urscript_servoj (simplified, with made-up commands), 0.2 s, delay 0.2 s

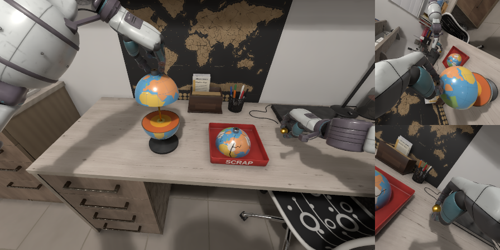R joints 73 94 -59 121 15 -39 85, 681 -536 82, 40 -9 -91, 89 -19 41, 11, tips 21 35 153, 23 78 154, 9 56 78. L joints 110 27 -44 94 92 -87 -57, 774 1 356, 42 -15 -90, 34 94 0, 9, tips 23 -37 153, 24 -78 155, 9 -56 79. Torso joints 317. Base. Camera 253 -16 528, 76 -14 -63, -18 -98 0
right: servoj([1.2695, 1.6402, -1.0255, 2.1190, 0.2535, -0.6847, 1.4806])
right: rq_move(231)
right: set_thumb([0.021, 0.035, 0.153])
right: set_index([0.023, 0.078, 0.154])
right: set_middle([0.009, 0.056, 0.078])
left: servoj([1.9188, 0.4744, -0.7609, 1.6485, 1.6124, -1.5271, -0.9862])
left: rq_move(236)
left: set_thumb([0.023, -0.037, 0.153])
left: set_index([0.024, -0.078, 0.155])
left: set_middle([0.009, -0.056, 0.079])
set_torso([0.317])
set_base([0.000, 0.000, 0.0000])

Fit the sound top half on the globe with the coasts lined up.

right: servoj([1.2696, 1.6414, -1.0255, 2.1203, 0.2533, -0.6849, 1.4815])
right: rq_move(255)
right: set_thumb([0.023, 0.045, 0.151])
right: set_index([0.025, 0.068, 0.152])
left: servoj([1.9039, 0.4729, -0.7586, 1.6377, 1.6241, -1.5288, -1.0270])
left: rq_move(255)
left: set_thumb([0.023, -0.053, 0.148])
left: set_index([0.026, -0.062, 0.150])
set_base([0.000, 0.000, 0.0001])
